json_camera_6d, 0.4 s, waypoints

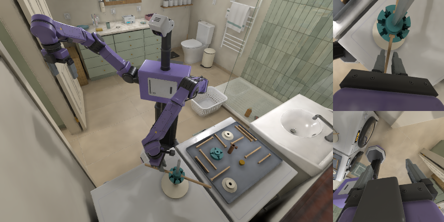R -489 -179 783, -4 71 70, -98 -18 13, 94. L -21 314 903, 25 75 61, -32 66 -68, 22. Base. Camera 1022, 4 -71 -70
{"right": {"position": [-0.489, -0.179, 0.783], "rotation": [-0.216, 0.681, -0.700, -0.976, -0.177, 0.128], "gripper": 0.094}, "left": {"position": [-0.021, 0.314, 0.903], "rotation": [0.913, 0.021, -0.408, -0.320, 0.656, -0.683], "gripper": 0.022}, "base": [0.000, 0.000, 0.000]}

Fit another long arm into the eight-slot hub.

{"right": {"position": [-0.489, -0.179, 0.783], "rotation": [-0.215, 0.681, -0.700, -0.976, -0.177, 0.128], "gripper": 0.094}, "left": {"position": [0.033, 0.256, 0.903], "rotation": [0.963, -0.143, -0.227, -0.064, 0.699, -0.712], "gripper": 0.022}, "base": [0.000, 0.000, 0.000]}
